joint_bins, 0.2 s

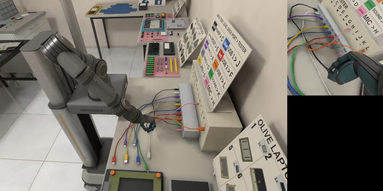R joints 109 38 57 135 22 11 -100, 331 -189 77, 2 -5 -100, 96 30 0, 6, tips 13 29 104, 20 47 106, 4 47 105. Torso joints 586. Base. Camera 390 -709 776, -10 74 -67, 100 8 -5

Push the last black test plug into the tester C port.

136 122 138 129 120 150 118 0 128 128 128 128 128 128 128 128 128 128 128 128 128
